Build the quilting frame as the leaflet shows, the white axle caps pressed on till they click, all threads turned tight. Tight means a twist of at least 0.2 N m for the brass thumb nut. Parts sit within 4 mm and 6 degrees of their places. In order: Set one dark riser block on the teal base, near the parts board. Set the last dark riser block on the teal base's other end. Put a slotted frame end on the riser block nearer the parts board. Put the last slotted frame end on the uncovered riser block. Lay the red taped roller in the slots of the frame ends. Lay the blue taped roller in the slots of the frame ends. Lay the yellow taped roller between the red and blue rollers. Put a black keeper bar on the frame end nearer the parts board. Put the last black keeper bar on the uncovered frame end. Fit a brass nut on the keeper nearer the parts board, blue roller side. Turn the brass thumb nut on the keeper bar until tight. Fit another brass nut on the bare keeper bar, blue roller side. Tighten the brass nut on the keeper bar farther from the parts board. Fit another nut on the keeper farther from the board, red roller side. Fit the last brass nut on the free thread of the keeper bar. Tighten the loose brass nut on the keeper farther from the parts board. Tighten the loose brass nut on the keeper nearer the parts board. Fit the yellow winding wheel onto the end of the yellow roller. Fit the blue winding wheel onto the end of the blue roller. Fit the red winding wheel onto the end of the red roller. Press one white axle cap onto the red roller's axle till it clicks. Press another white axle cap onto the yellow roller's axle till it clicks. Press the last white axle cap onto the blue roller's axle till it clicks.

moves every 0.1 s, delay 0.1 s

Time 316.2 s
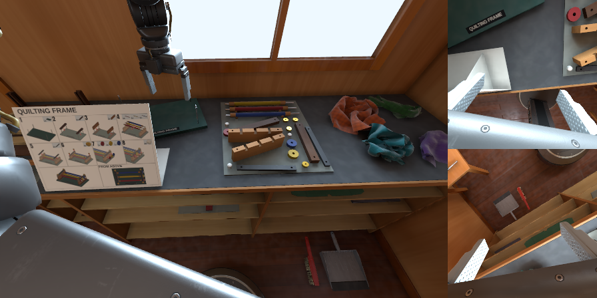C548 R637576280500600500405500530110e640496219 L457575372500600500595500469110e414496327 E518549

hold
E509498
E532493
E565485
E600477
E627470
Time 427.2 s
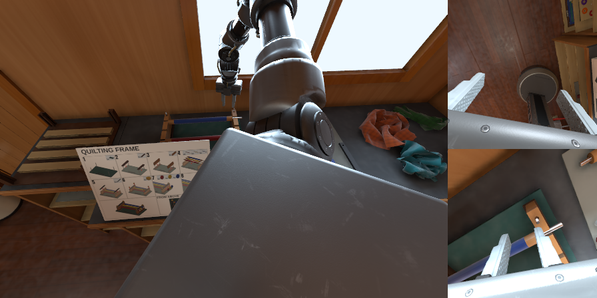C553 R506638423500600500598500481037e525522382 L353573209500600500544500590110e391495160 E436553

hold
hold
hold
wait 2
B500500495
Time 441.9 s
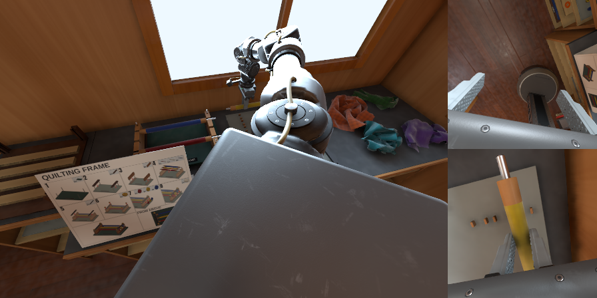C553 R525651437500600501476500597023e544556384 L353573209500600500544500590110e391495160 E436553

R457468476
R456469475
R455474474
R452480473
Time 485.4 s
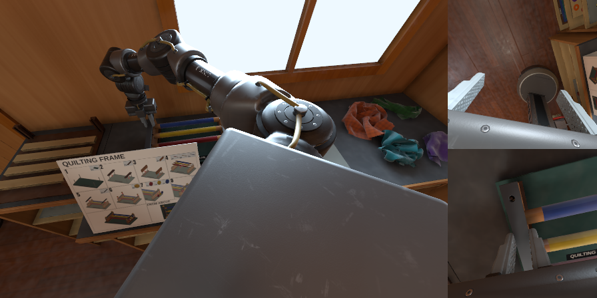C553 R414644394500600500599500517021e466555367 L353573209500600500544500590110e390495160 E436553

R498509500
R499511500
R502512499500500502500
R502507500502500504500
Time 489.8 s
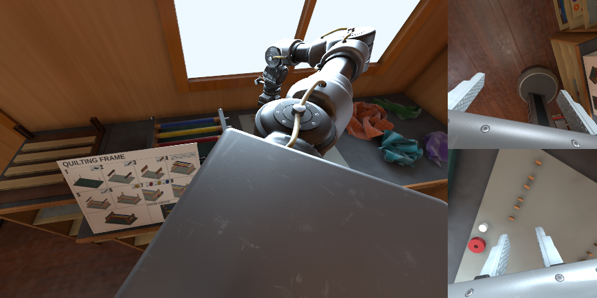C553 R553647414500600500566500576040e580552368 L353574209500600500544500590110e390496160 E436553

R558516498501492500500
R557516498501492500500e514501489
R558517497500492500500e510505492
R557517497500493500500
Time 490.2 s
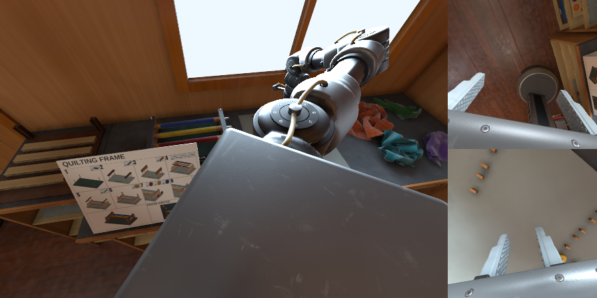C553 R579654414500600500555500583040e587551362 L353573209500600500544500590110e390495160 E436553

R556518496500493500500
R556519495500492499500e502514499
R550519495501493500500
R538516497501495500500
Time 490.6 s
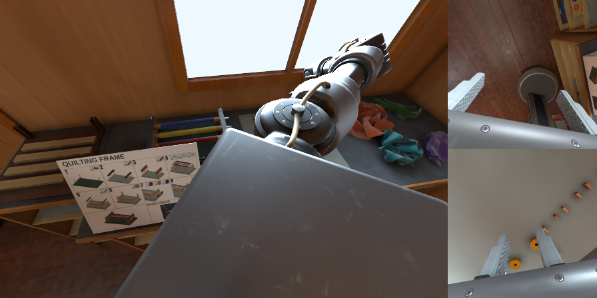C553 R599661412500600500547500588040e587554361 L353573209500600500544500590110e390495160 E436553

R528511499501496499500e499523498
R513506499500498499500e500523497
hold
hold
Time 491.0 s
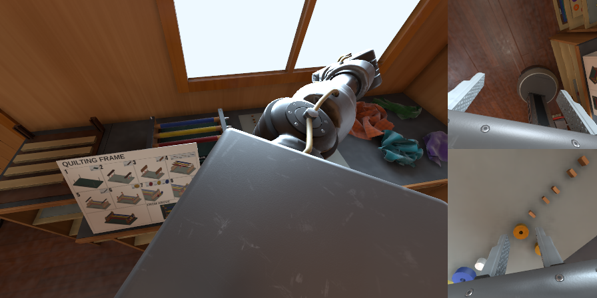C553 R608665411500600500544500590040e587562360 L353573209500600500544500590110e390495160 E436553

hold
R501506501e495517500
R502512501e488534501
R501516501501500500500e480543506
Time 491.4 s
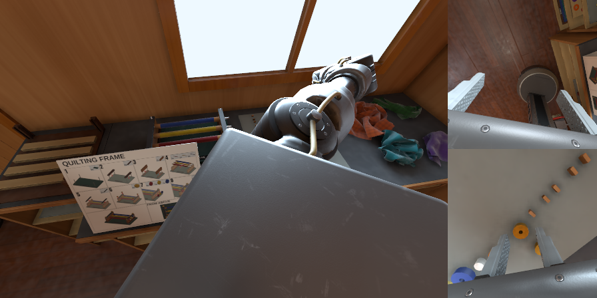C553 R609667412500600501544499590040e586569361 L353573209500600500544500590110e391495160 E436553

R498516498500500500500e477534509
R496515495e485520506
Re494507503
R499501499500499500500
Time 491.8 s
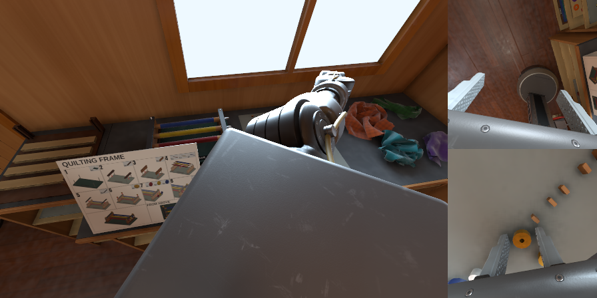C553 R608673410500600501544499590040e580579362 L353573209500600500544500590110e390495159 E436553

hold
R500500500
R500500501500500500460
R500500500
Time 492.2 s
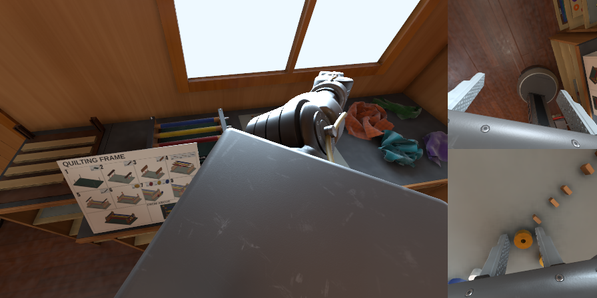C553 R608673411500600501543499590040e579579363 L353573209500600500544500590110e390496160 E436553

R500500500
hold
hold
hold
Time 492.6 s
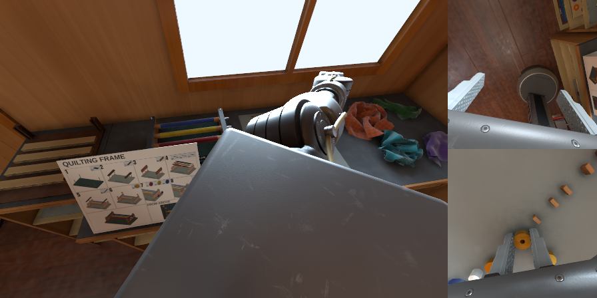C553 R608673411500600501543499590023e579579363 L353573209500600500544500590110e390496160 E436553

hold
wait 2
R499492501e508495497
R497482501e519487491
R491470501499497500500e528474485
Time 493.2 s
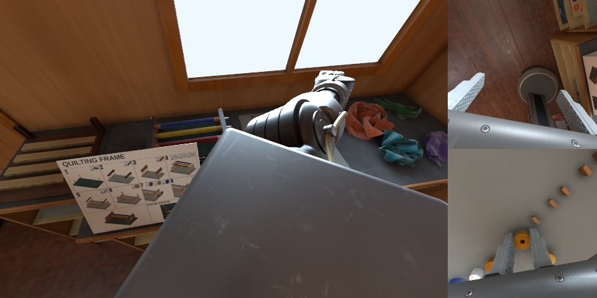C553 R608670411500600500543500590023e582577361 L353573209500600500544500590110e390496159 E436553

R483461502500495500500e530467484
R468461503500491500500e523464490
R456469505500488500500e511466497
R446478506500485500500e502468504
